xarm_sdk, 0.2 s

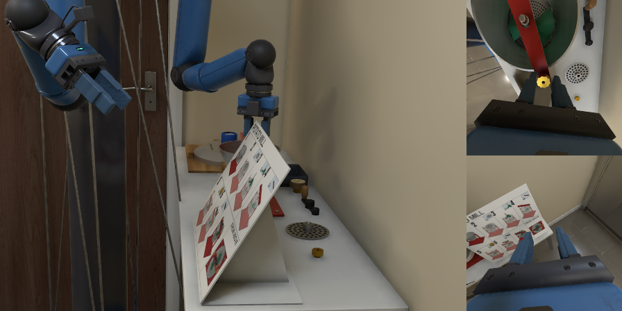R 411 -314 363, 70 33 -64, 42 -91 0, 47. L 320 184 197, 0 0 -100, 92 39 0, 32. Base. Camera 1234 -898 537, -65 71 -26, 73 68 4
right.set_servo_cartesian([411.0, -313.9, 363.4, -179.9, -50.2, 24.9])
right.set_gripper_position(423)
left.set_servo_cartesian([320.5, 184.4, 197.4, 179.9, 0.0, 113.0])
left.set_gripper_position(289)
base.move(0.0, 0.0, 0.0)

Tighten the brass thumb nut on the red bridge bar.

left.set_servo_cartesian([320.6, 184.3, 197.2, 179.9, 0.0, 140.5])
